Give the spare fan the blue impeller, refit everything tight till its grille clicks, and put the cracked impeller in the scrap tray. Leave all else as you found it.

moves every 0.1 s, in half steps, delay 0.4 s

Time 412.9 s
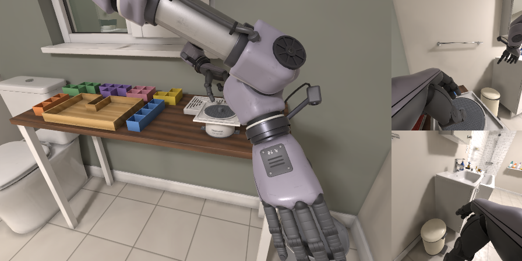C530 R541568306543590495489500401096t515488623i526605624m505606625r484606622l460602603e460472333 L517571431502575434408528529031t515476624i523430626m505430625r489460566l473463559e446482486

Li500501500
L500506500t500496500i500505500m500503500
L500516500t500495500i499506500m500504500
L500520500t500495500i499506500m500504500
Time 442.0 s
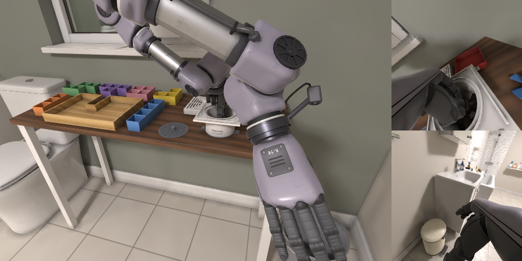C530 R542568307543590495489500401096t515488623i526605624m505606625r484606622l460602603e460472333 L519585430501600499492499400017t515471624i522440625m505439625r488458556l472460551e445499428

hold
hold
L496498498499504502500t502476491i499512496m500514494
Lt500492498i500504499m500505498
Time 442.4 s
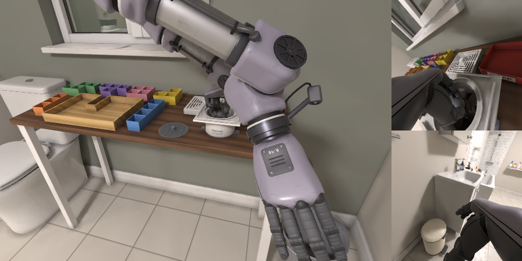C530 R542568307543590495489500401096t515488623i526605624m505606625r484606622l460602603e460472333 L518584430501600501561500421017t515471624i522440625m505439625r488457556l472460551e465496424

L497500496500506500500t500501500i500499500m500499500
L499500497500508500500
L499500497500516500500i500499500m500499500
L499500497500532500500t499500500
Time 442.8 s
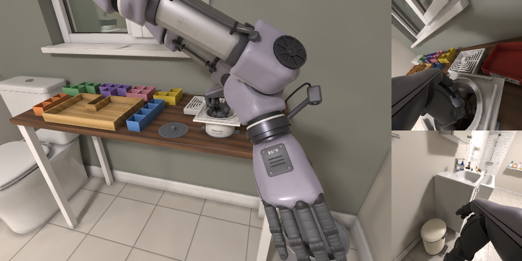C530 R541568307543590495489500401096t515488623i526605624m505606625r484606622l460602603e460472333 L518584430500600500561500421018t515472624i522440625m505439625r488457556l472460551e465496424

L499500497500566500500t499502500i500498500m500497500
L500500500500598500500t499505499i501494499m500492499r500501503l500501502
L498500499500618500500t500504500i501493500m500494500r500502506l500501504
L501500498500622500500t500501500r500503507l500501504
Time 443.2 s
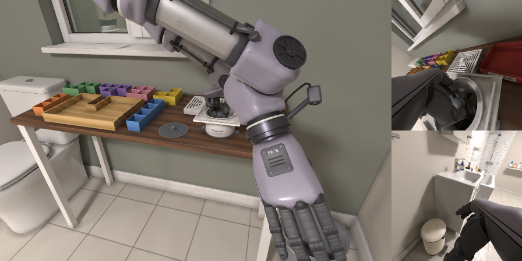C530 R541568307543590495489500401096t515488623i526605624m505606625r484606622l460602603e460472333 L518584430500600501551500414022t515474624i522437625m505437626r488457556l472460551e462497424

L501500498501624498500i500498500r500502506l500501504
L500498500501624498500l500501504
L498498499499622497500r500500502l500501503
L498498499498620499500l500501502
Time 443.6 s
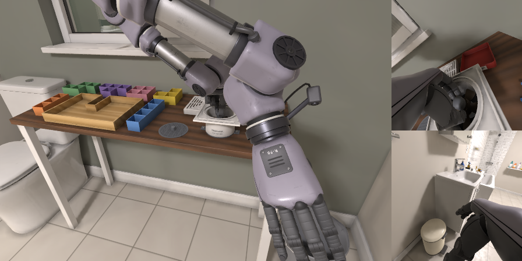C530 R541568307543590495489500401096t515488623i526605624m505606625r484606622l460602603e460472333 L518585429499600500478500402033t514478624i523430625m505430625r489459562l473461555e444499428

L498498499499610497500r500500501
L500496500499596497500
L500496500499588497500
L502496501499580497500
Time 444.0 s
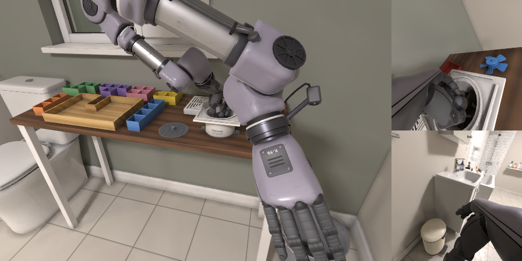C530 R541568307543590495489500401096t515488623i526605624m505606625r484606622l460602603e460472333 L518585429499600500412499453032t514477624i523430625m505430626r489460565l473462559e429497441

L499498502500572500500
L502498501500570500500
L500500500500572500500
L500498500500578500500
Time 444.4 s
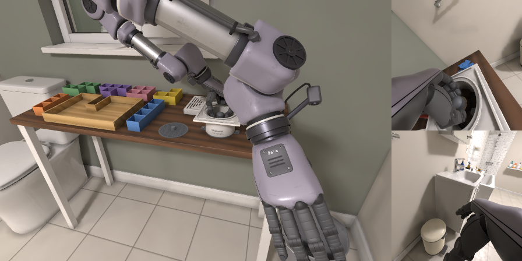C530 R541568307543590495489500401096t515488623i526605624m505606625r484606622l460602603e460472333 L517585429500600501400499508032t514477624i523430625m505430626r489460566l473462559e427495449

L500498500497580501500
L502498501497590501500
L501498503499604502500
L501496503499614502500
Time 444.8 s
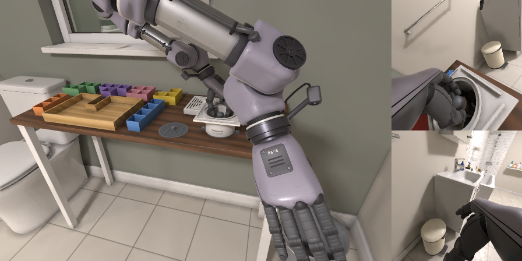C530 R541568307543590495489500401096t515488623i526605624m505606625r484606622l460602603e460472333 L517585429500600501417499556032t514477624i523430625m505430626r489460566l473462559e430494458

L502496501499616502500
L501498503499618502500
L503500504501620503500
L503500504503620504500
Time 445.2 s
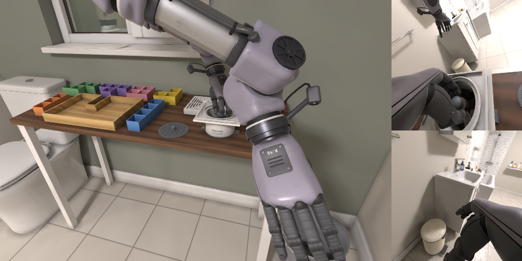C530 R541568307543590495489500401096t515488623i526605624m505606625r484606622l460602603e460472333 L517585429501600501482499598032t514477624i523430625m505430626r489460566l473462559e449492468

L502498501503620504500
L502498501503622504500
L502498501504620502500
L500498500504592502500
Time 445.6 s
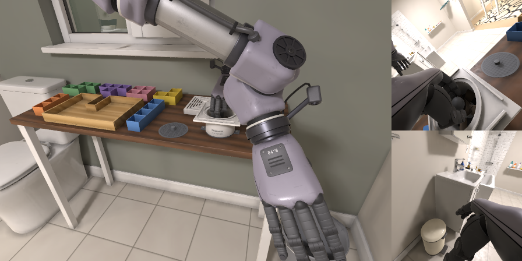C530 R541568307543590495489500401096t515488623i526605624m505606625r484606622l460602603e460472333 L517585430502600500562499579032t514477624i523430625m505430626r489460566l473462559e467494455

L500498500504544502500
hold
L499500502504502502500
hold
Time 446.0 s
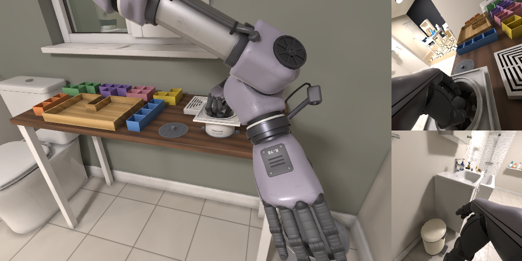C530 R541568306543590495489500401096t515488623i526605624m505606625r484606622l460602603e460472333 L518584429501600498599499510032t514477624i523430625m505431626r489460566l473462559e476494437

L500500500
hold
hold
hold
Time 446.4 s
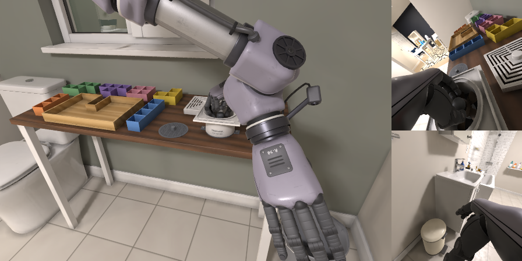C530 R541568307543590495489500401096t515488623i526605624m505606625r484606622l460602603e460472333 L518584429500600500600500505032t514477624i523430625m505430626r489460566l473462559e477494435

L501500503
hold
L502500501
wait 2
L500500500501498498500t501499501m500503500
L498500499501496498500t501496501i500503501m500506500
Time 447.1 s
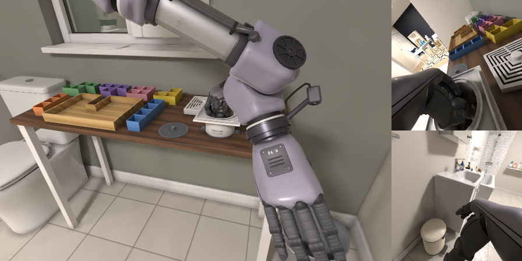C530 R541568307543590495489500401096t515488623i526605624m505606625r484606622l460602603e460472333 L518584430500600500600500505032t514477624i523430625m505430626r489460566l473462559e477494435

L498500499500496500500t500495500
L500500500500494500500t500494500i500505500m500506500
L502500501500492500500t500499500i499507500m500506500
L500500500500490500500i499506500m500501500
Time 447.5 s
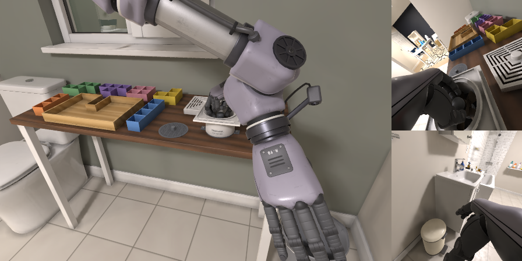C530 R541568307543590495489500401096t515488623i526605624m505606625r484606622l460602603e460472333 L518584430500600501600500506030t515476625i523430625m505432626r489460566l473462559e476494436

L500500500498478499500i499506500m500500499
L500500500498460499500t500497499i500502499m500503498
L502500501500428500500t501485496i499507497m500510496r500500499l500500499
L501502498500400500500t503473491i499513495m500515494r500500497l500500497
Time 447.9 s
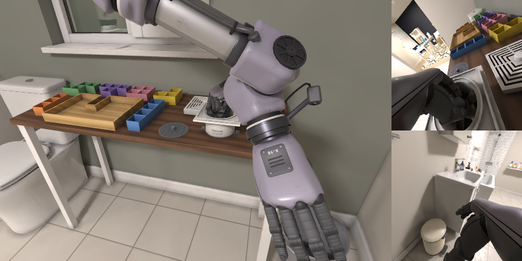C530 R541568307543590495489500401096t515488623i526605624m505606625r484606622l460602603e460472333 L518584430500600501599500511022t515473625i522437626m505437627r489460566l473462559e476494437

L500500500498384499500t505464485i499518493m500519492
L500500500498382499500m500519491r500500497l500500498
L500500500498380499500i499518493r500500497l500500498
L500500500499380497500l500500498
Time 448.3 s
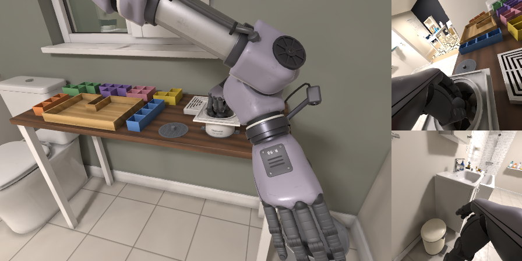C530 R541568307543590495489500401096t515488623i526605624m505606625r484606622l460602603e460472333 L517584430500600501588499547019t515472624i522438625m505437625r489460565l473462559e473494447

L500500500499380497500r500500497l500500498
L502500501499382497500
L502500501499388497500r500499497l500499498
L502500501499396497500
